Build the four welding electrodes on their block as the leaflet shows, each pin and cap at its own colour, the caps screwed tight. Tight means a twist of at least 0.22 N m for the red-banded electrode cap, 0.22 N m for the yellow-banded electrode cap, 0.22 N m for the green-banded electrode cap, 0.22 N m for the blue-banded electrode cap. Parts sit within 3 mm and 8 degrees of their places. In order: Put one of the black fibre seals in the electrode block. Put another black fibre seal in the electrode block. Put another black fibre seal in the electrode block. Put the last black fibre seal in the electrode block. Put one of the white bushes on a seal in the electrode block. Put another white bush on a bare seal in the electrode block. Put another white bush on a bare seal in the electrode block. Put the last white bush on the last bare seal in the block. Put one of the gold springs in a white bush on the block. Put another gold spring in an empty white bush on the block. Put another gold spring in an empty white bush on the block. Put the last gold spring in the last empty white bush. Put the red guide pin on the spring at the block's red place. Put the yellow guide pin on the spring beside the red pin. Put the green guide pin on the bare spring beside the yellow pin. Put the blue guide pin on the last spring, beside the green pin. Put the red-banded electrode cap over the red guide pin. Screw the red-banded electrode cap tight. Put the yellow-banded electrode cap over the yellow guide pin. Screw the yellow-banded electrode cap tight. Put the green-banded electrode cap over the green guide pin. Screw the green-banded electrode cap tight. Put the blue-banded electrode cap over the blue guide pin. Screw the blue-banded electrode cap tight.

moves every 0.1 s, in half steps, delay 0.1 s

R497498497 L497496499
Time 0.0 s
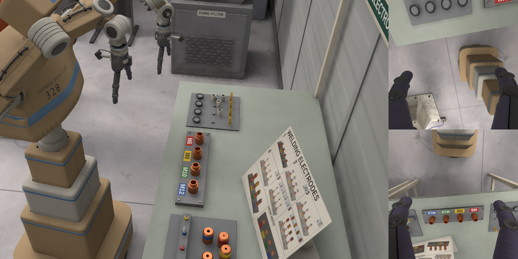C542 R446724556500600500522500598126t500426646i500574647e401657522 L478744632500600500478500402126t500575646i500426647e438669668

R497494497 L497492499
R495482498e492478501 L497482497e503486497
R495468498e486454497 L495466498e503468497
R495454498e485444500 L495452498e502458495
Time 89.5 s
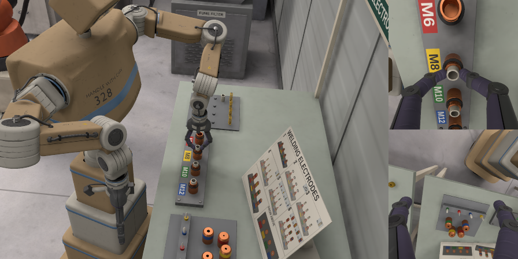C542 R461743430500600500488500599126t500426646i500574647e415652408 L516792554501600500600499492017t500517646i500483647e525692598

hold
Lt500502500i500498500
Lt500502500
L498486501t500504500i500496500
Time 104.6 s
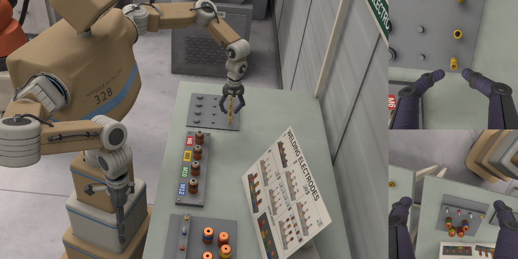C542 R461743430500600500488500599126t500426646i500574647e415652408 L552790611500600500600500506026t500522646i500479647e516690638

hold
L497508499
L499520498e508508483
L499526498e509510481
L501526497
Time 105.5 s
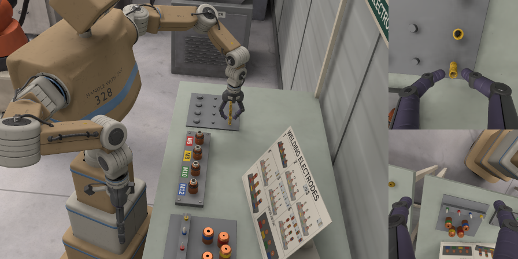C542 R461743430500600500488500599126t500426646i500574647e415652408 L552798610500600500600500506025t500521646i500480647e517694635

Lt500495500i500505500
Lt500495500i500503500
Lt500498499i500505499
Lt500498499i500506498
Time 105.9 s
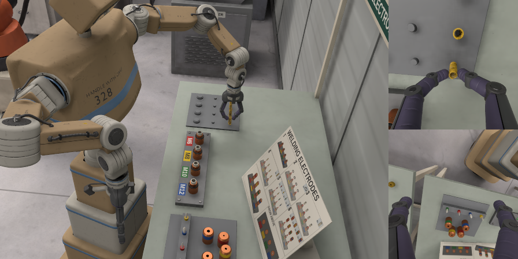C542 R461743430500600500488500599126t500426646i500574647e415652408 L552799610500600500600500506011t500514646i500486647e517694635

Lt500497498i500508497
Lt500496499i500506498
hold
hold
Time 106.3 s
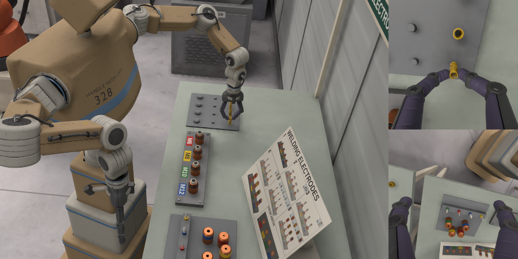C542 R461743430500600500488500599126t500426646i500574647e415652408 L552799610500600500600500506010t500515646i500488647e517694635

L498488501
L498476501
L498462501
L495450493
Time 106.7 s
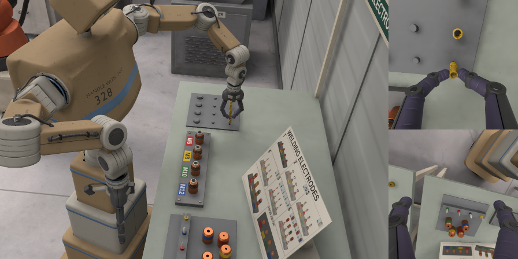C542 R461743430500600500488500599126t500426646i500574647e415652408 L552796610500600500600500506010t500514646i500488647e517693636

L481444467496500500500
L469444437489500500500
L460460417489500500500
L456478403489500500500
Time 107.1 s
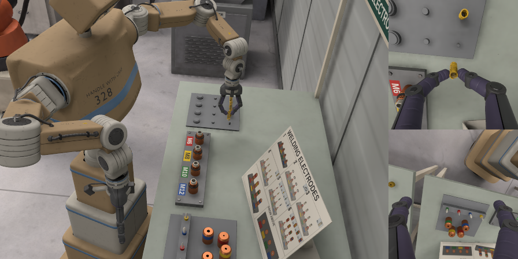C542 R461743430500600500488500599126t500426646i500574647e415652408 L548785601501600495600499506010t500514646i500488647e515688639

L453488396487500501500
L453490396487500501500e518504462
L454490398487500501500e522502454
L455490400487500501500
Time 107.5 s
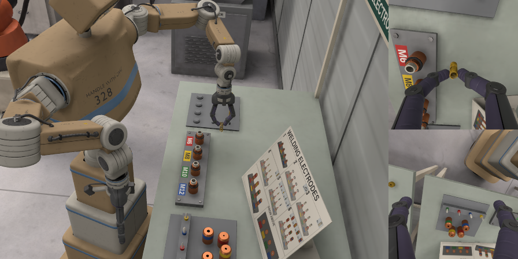C542 R461743430500600500488500599126t500426646i500574647e415652408 L540783581501599488600499506010t500514646i500488647e518689633

L455490400487500499500
L453490401487500499500
L453490401487500499500
L454490398487500501500
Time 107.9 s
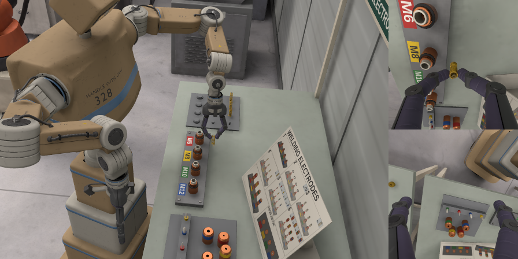C542 R461743430500600500488500599126t500426646i500574647e415653408 L530781559502598479600499506010t500514646i500488647e522691623

L454488398487500501500
L455490400487500499500
L456490402488500498500
L456490403488500498500e499506422
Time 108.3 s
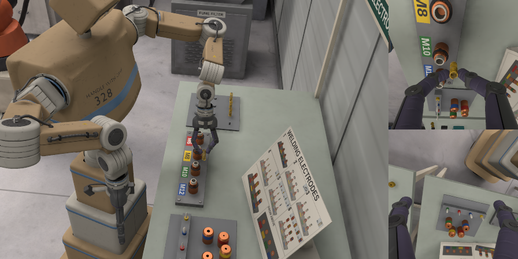C542 R461743430500600500488500599126t500426646i500574647e415653408 L520779533502595470600500506010t500514646i500488647e524694608

L461494419488500498500
L468498435491500499500
L477504456
L486508473496500500500
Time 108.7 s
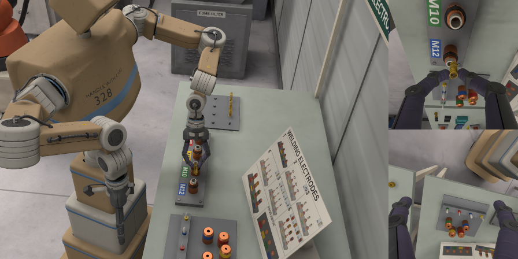C542 R461743429500600500488500599126t500426646i500574647e415652408 L512779516502593464600500506010t500514646i500488647e524696593

L493508490497500499500
L497506497
L498504501
hold
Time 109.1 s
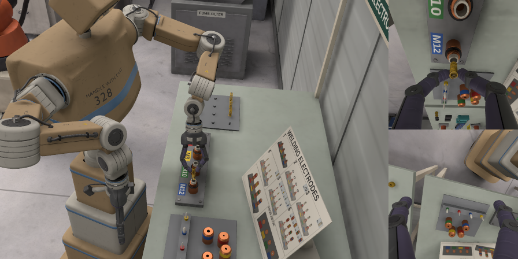C542 R461743430500600500488500599126t500426646i500574647e415652408 L511781513502593463600500506010t500514646i500488647e523699589

hold
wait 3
L500496504
hold
hold
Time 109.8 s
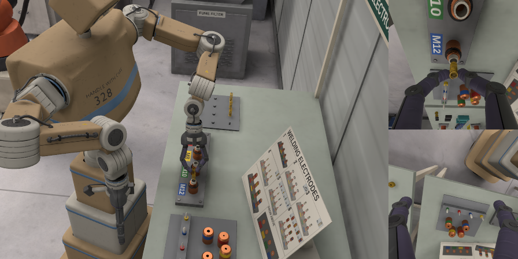C542 R461743429500600500488500599126t500426646i500574647e415652408 L511781513502593463600500506010t500514646i500488647e523699589

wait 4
L499500503
L498502501
L498504501
L498504501
L497504503
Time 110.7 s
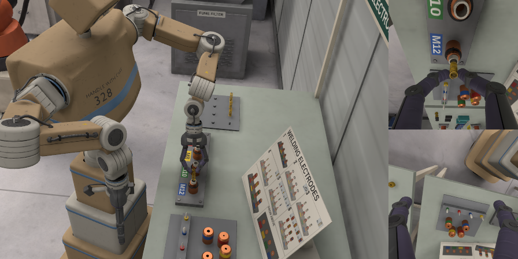C542 R461743429500600500488500599126t500426646i500574647e415652408 L511782513502593463600500506010t500514646i500488647e522699589

L498502505
L500502504
L500500504503500501500
L499500503507500501500
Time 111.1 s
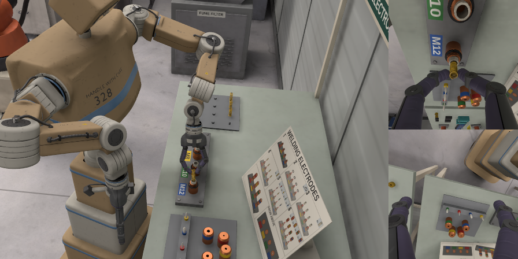C542 R461743430500600500488500599126t500426646i500574647e415652408 L511783513502593463600500506010t500514646i500488647e522700589

L499498498513500501500
L498500494520500502500
L500500489527500502500
L500500489527500502500
